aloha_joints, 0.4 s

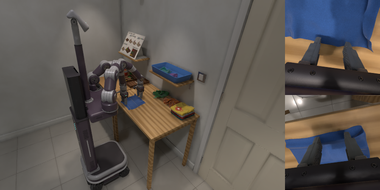R joints -48 33 37 86 -4 22 52, 328 102 31, 4 0 -100, 0 100 0, 51. L joints -7 50 27 62 1 43 7, 535 127 31, -4 0 -100, 0 100 0, 51. Torso joints 672. Base. Camera -294 -1190 951, 48 72 -50, 84 -54 2
[-0.127, 0.879, 0.467, 1.087, 0.013, 0.751, 0.120, 0.54, -0.841, 0.582, 0.643, 1.506, -0.067, 0.385, 0.901, 0.54, 0.672, 0.000, 0.000, 0.000]

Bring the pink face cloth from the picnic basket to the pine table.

[-0.129, 0.914, 0.474, 1.069, 0.008, 0.718, 0.131, 0.54, -0.839, 0.622, 0.653, 1.482, -0.073, 0.355, 0.904, 0.54, 0.673, 0.000, 0.000, 0.000]
